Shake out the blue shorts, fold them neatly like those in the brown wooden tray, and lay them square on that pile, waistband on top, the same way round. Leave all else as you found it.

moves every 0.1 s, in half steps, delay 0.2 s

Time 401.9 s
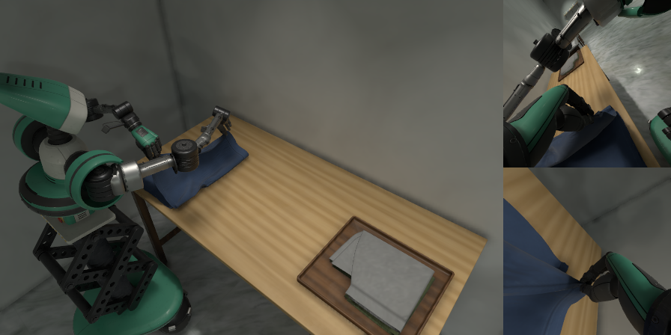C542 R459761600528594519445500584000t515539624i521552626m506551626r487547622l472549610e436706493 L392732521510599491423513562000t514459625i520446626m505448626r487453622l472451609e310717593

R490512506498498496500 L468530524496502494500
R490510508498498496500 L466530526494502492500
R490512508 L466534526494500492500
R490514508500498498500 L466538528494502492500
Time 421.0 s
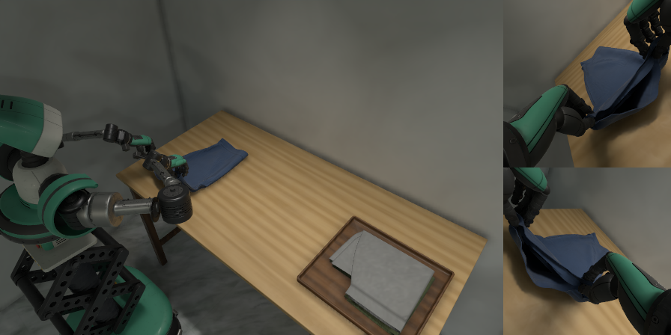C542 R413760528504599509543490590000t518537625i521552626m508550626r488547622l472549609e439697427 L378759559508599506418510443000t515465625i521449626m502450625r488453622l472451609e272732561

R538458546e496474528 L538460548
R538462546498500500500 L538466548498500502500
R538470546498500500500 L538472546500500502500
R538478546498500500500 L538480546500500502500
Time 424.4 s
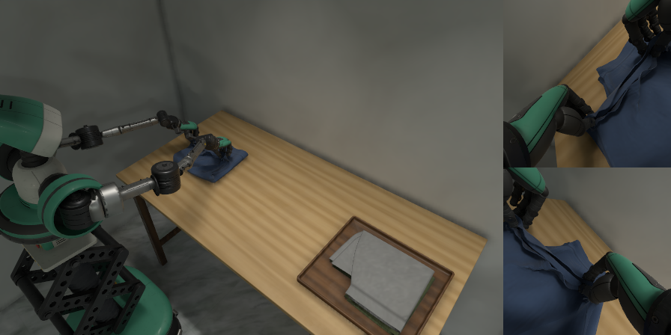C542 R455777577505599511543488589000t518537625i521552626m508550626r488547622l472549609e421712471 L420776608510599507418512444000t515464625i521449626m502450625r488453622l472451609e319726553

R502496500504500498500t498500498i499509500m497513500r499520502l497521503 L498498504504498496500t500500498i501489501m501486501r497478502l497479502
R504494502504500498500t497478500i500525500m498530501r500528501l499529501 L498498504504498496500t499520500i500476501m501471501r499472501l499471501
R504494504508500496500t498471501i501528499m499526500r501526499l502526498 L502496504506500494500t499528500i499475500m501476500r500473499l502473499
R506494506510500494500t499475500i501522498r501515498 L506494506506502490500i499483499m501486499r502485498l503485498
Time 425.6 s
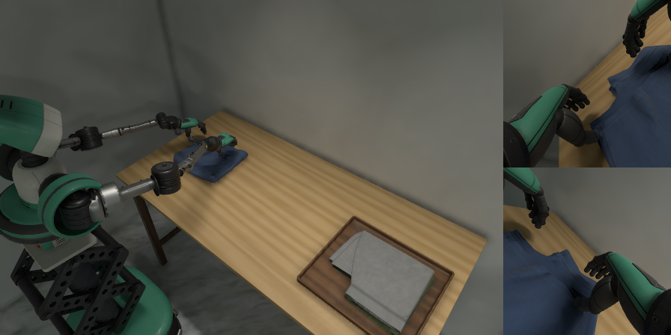C542 R460774583514595528541469586055t515512624i521582626m504582626r487582622l473584609e421712470 L425773614525595518422531446056t515489624i521418625m504418625r487418622l472416609e319728553

R512488514510500494500 L510490514508500490500
R506486510510500494500 L506486508508500490500
R502476502510500496500 L502476504506500492500e486500512
R498466496508498498500 L498464498504502494500
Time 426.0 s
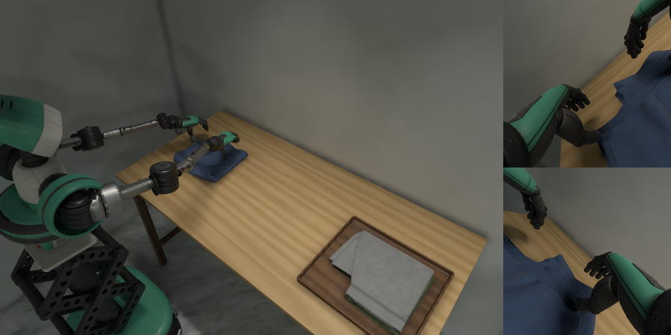C542 R463772587517592534540462583055t515512624i521582626m504582626r487582622l473584609e419714473 L427772617532592522424539448056t515489624i521418625m504418625r487417622l472416609e321727552

R496454492506498498500 L494456494
R492452490504498498500 L492452490502502496500
R488454484504496498500 L488454484502504496500
R484460476e532478458 L484462476
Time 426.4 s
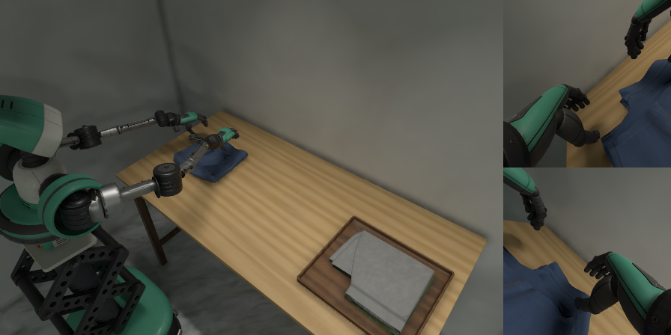C542 R463765586518590539538457582055t515512624i521582626m504582626r487582622l473584609e423712469 L427764617535590524425543449056t515489624i521418625m504418625r487417622l472416609e317727555

R478464464502494500500 L478466466502504498500
R472466454502494500500 L474466454502506498500
R466470440502494500500 L464470442500506498500
R460470430502494500500 L460470432500506498500
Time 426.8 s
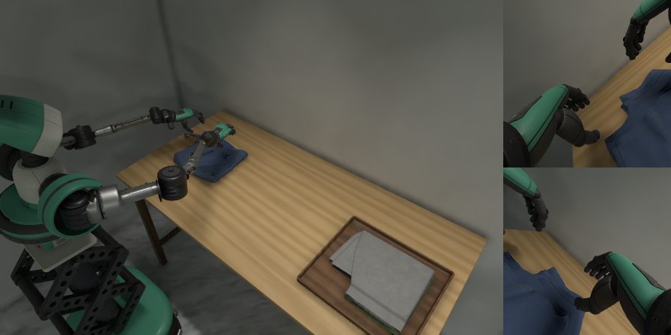C542 R459757581518589541535455582055t515512624i521582626m504582626r487582622l473584609e429708460 L423757612538589525425545452056t515489624i521418625m504418625r487417622l472416609e309729558

R454474420502494500500 L456474422500506498500
R454476420e524492414 L456476422
R468486446500496500500 L470486446500504500500
L488494478500502500500
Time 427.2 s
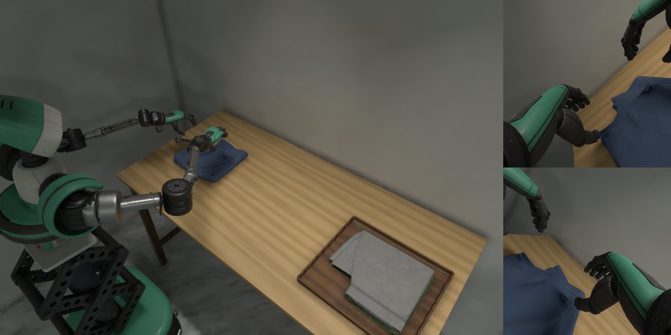C542 R451751567517588544532453582055t515512624i521582626m504582626r487582622l473584609e436708443 L415751598540588524424547455056t515489624i521418625m504418625r487417622l472416609e296734559

hold
hold
R500500500
R490500486502502500500t500495500i500505500m500506500r500506500l500505500 L490498486t500505500i500495500m500495500r500495500l500495500
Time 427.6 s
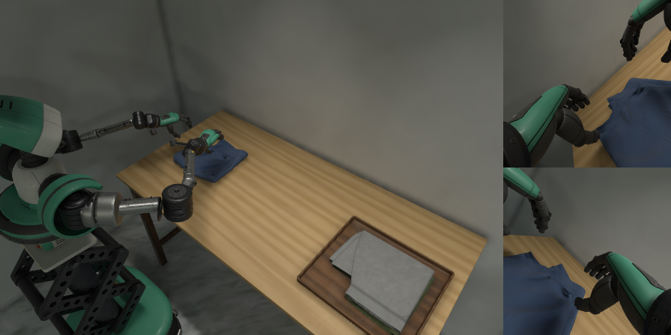C542 R448750562516588544531453583055t515512624i521582626m504582626r487582622l473584609e438707436 L412750593540588524423547456056t515489624i521418625m504418625r487417622l472416609e291735559

R472502466504502498500t500490500i500510500m500510500r500510500l500510499 L476500462502498498500t500510500i500490500m500490500r500490500l500490498e470510496
R456508448504504498500r500509500 L462508444504498496500l500492498e454520490
R448512442506502498500 L458514434504496494500e448528484
R448520442506502498500 L458518436504496494500
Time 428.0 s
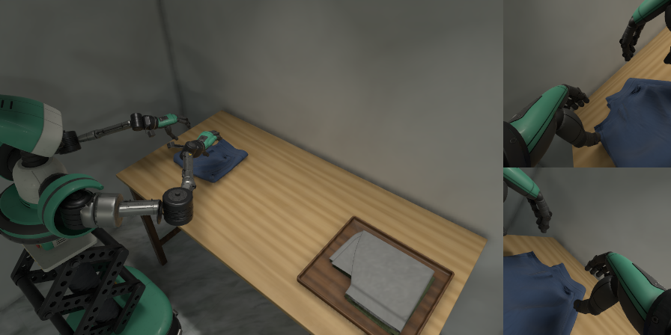C542 R444751557518587545532451581071t515504624i521591626m504590626r487591622l472593608e438709431 L409751587542587525424549456072t515497625i521409625m504409625r487409622l472407608e286737558

R452526448506504498500 L462524440504496494500
R458534456504504498500 L466534448502498496500
R464546462 L472546454
R472556468e494522480 L476556464
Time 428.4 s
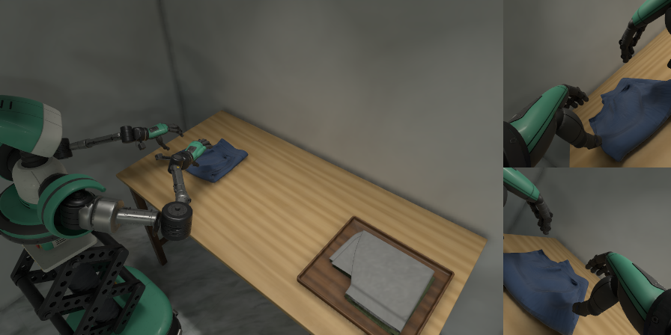C542 R435754547520585549533447578074t515502624i521592626m504591626r487592622l472594607e438713423 L401755576544585528428553455075t515499624i521408625m504408625r487408622l472406607e279742555

R478562476e494524488 L482562470
R484552486e494520494 L488552480
R492530494
R498506498 L498506498
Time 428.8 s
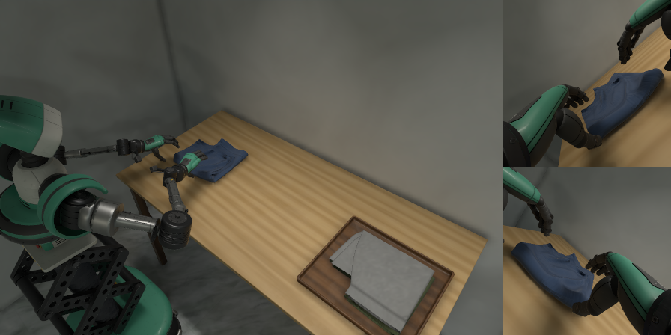C542 R429766541521585549533447578074t515502624i521592626m504591626r487592622l472594607e436718419 L397766569545585528428553455075t515499624i521408625m504408625r487408622l472406607e273748550

hold
hold
R510502508494498502500 L506502512496502506500
R522506514486496504500 L510506522492504512500
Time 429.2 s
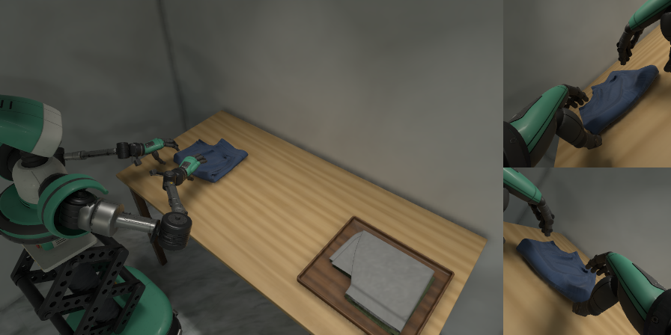C542 R429768541520585549533447578074t515502624i521592626m504591626r487592622l472594607e436720418 L396768569545585528428553455075t515499624i521408625m504408625r487408622l472406607e272749548

R526510518482494506500 L514510528490504516500
R524514518480494508500 L512514526490504518500
R520516514482496508500 L510516522490506518500
R516518512482496508500 L508518518490506518500
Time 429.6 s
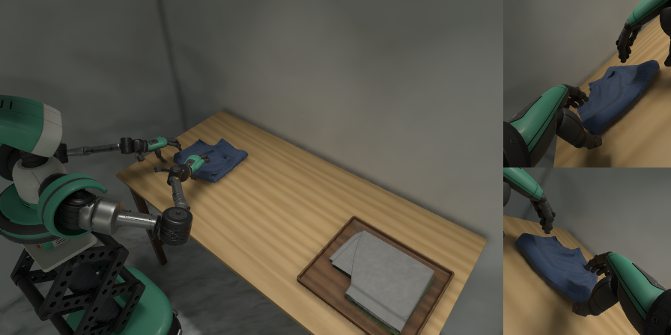C542 R433770544515591539532458585074t515502624i521592626m504591626r487592622l472594607e437716423 L399770573536591522422542454075t515499624i521408625m504408625r487408622l472406607e276745553

R512524510484496506500 L508522514490504516500
R512528510484496506500 L508526512492502514500
R510532508486498504500 L506530508492502512500
R508532506486498504500e500490528 L504528508494502512500
